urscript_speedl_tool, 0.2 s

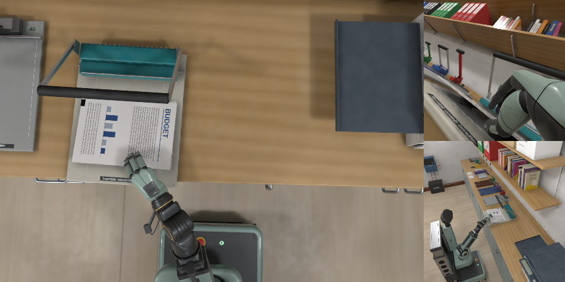R -245 1080 61, -45 59 67, -34 -80 49, 18, tips 14 28 125, 21 62 126, 4 61 124, -13 58 121. Camera 1130, -1 99 12, 100 1 0

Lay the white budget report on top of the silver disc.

speedl(in_tool([0.028, -0.026, -0.028, 0.11, 0.00, 0.00]), a=5)
rq_move(211)
set_thumb([0.000, 0.000, 0.000])
set_index([0.000, 0.000, 0.000])
set_middle([0.000, 0.000, 0.000])
set_ring([0.000, 0.000, 0.000])
